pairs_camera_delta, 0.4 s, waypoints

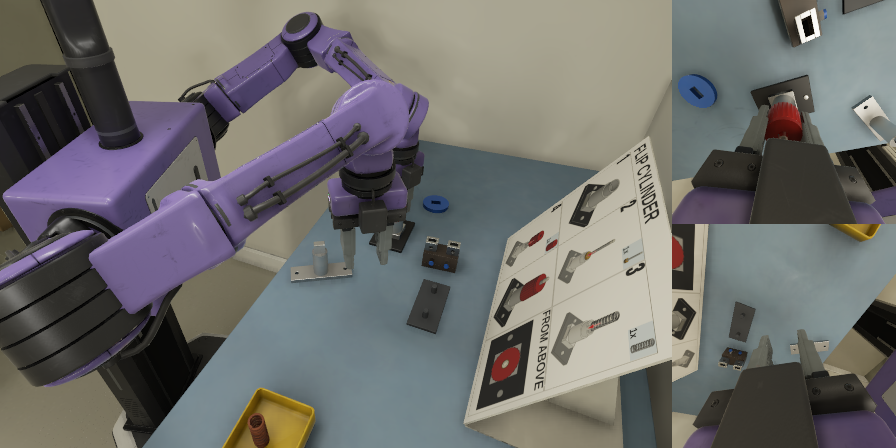R 43 44 603, 3 78 63, -99 12 -10, 38. L 118 -29 843, 3 78 62, -78 41 -48, 43. Base. Camera 574, -3 -78 -62

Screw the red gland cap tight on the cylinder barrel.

R: position x=+0 y=-1 z=+0 rotation rx=-0.1 ry=+0.0 rz=+0.0 | L: position x=-1 y=+0 z=+1 rotation rx=+1.6 ry=+45.9 rz=+36.8 grip=-10 | base forward=+0 left=+0 turn_left=+0.0
